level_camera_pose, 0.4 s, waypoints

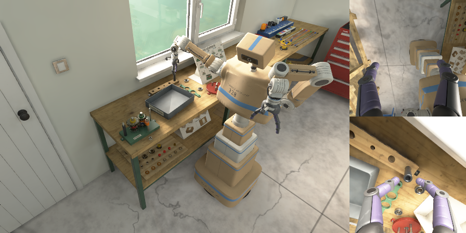R 4 1035 1785, 0 100 0, 30 0 95, 36, tips 0 -27 146, 0 26 147. L 470 784 832, 0 100 0, -68 0 73, 126, tips 0 75 146, 0 -74 147. Base. Camera 1151, 0 66 75, 100 0 0
R501759696500600500530500595036t500500500i500500500 L618696458500600500432500573126t500500500i500500500 B500500500

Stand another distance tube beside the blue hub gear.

R501764696500600500528500596036 L617696458500600500432500573126
